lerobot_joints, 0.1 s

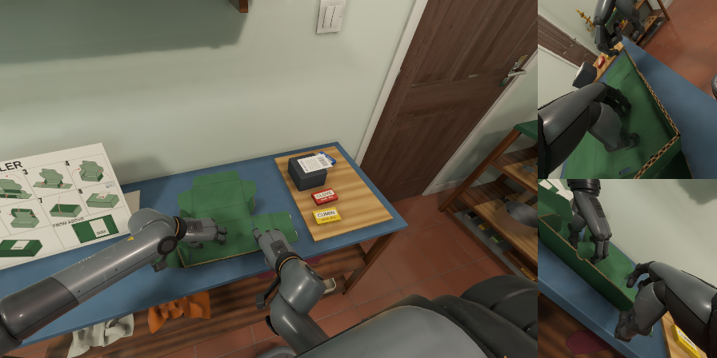R joints -39 7 -34 124 -41 -36 35, 395 -127 834, 34 0 -94, 94 3 34, 29, tips 17 15 108, 27 78 109, 6 44 75, -13 40 67. L joints 42 47 -69 104 71 -39 -39, 499 23 800, 19 -4 -98, 4 100 -3, 46, tips 16 -18 123, 27 -84 124, 6 -77 124, -13 -41 62. Torso joints 693. Base. Camera 120 -28 1448, 64 -25 -73, -37 -93 0
{"right_j1.pos": -38.7, "right_j2.pos": 7.4, "right_j3.pos": -34.3, "right_j4.pos": 124.0, "right_j5.pos": -41.0, "right_j6.pos": -36.2, "right_j7.pos": 35.3, "right_grip.pos": 30, "right_thumb_x.pos": 17.1, "right_thumb_y.pos": 15.2, "right_thumb_z.pos": 108.0, "right_index_x.pos": 26.8, "right_index_y.pos": 77.7, "right_index_z.pos": 108.9, "right_middle_x.pos": 5.6, "right_middle_y.pos": 43.8, "right_middle_z.pos": 74.7, "right_ring_x.pos": -13.1, "right_ring_y.pos": 40.4, "right_ring_z.pos": 67.2, "left_j1.pos": 42.2, "left_j2.pos": 46.9, "left_j3.pos": -69.4, "left_j4.pos": 103.7, "left_j5.pos": 70.9, "left_j6.pos": -39.1, "left_j7.pos": -39.3, "left_grip.pos": 48, "left_thumb_x.pos": 16.4, "left_thumb_y.pos": -18.4, "left_thumb_z.pos": 123.0, "left_index_x.pos": 27.0, "left_index_y.pos": -84.0, "left_index_z.pos": 124.3, "left_middle_x.pos": 5.6, "left_middle_y.pos": -77.1, "left_middle_z.pos": 124.3, "left_ring_x.pos": -13.3, "left_ring_y.pos": -41.0, "left_ring_z.pos": 62.3, "t1.pos": 693.0, "forward.pos": 0.0, "left.pos": 0.0, "turn_left.pos": 0.0}

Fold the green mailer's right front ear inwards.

{"right_j1.pos": -34.0, "right_j2.pos": 12.0, "right_j3.pos": -32.2, "right_j4.pos": 118.8, "right_j5.pos": -40.4, "right_j6.pos": -34.6, "right_j7.pos": 42.2, "right_grip.pos": 30, "right_thumb_x.pos": 17.4, "right_thumb_y.pos": 15.1, "right_thumb_z.pos": 107.3, "right_index_x.pos": 26.8, "right_index_y.pos": 76.9, "right_index_z.pos": 109.0, "right_middle_x.pos": 5.6, "right_middle_y.pos": 44.2, "right_middle_z.pos": 75.0, "right_ring_x.pos": -13.1, "right_ring_y.pos": 40.2, "right_ring_z.pos": 67.6, "left_j1.pos": 41.9, "left_j2.pos": 46.1, "left_j3.pos": -69.9, "left_j4.pos": 101.7, "left_j5.pos": 72.5, "left_j6.pos": -38.5, "left_j7.pos": -41.7, "left_grip.pos": 48, "left_thumb_x.pos": 16.5, "left_thumb_y.pos": -17.8, "left_thumb_z.pos": 123.6, "left_index_x.pos": 27.1, "left_index_y.pos": -83.3, "left_index_z.pos": 124.5, "left_middle_x.pos": 5.6, "left_middle_y.pos": -77.4, "left_middle_z.pos": 124.4, "left_ring_x.pos": -13.3, "left_ring_y.pos": -40.2, "left_ring_z.pos": 63.7, "t1.pos": 692.4, "forward.pos": 0.0, "left.pos": 0.0, "turn_left.pos": 0.0}
